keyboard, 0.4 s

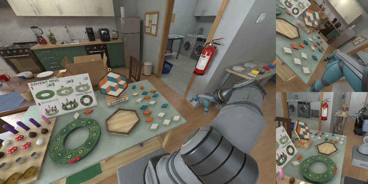R 332 385 347, 0 100 0, -38 0 93, 61, tips 13 -11 103, 13 89 104, 5 37 63. Base. Camera 1449, 0 63 78, 100 0 0

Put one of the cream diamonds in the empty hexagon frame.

> d1 w1 x1 B 22 -71 0.4
